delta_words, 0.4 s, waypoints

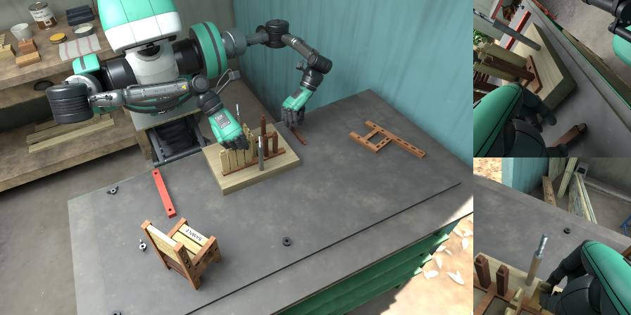R -40 699 686, 31 94 13, 40 0 -92, 0, tips 15 36 125, 16 56 126, 7 45 63, -10 43 55, -22 42 50. L 134 789 860, 10 97 -24, 92 0 39, 15, tips 15 -25 125, 15 -68 125, 6 -43 74, -10 -40 66, -22 -39 59. Base. Camera 843, -7 74 67, 100 9 0

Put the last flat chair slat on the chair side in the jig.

R down 9t502514496i502487495m500500500r500500500l501499501 L tipaway 0 open 1t500500500i500500500m500500500r500500500l500500500 B500500500
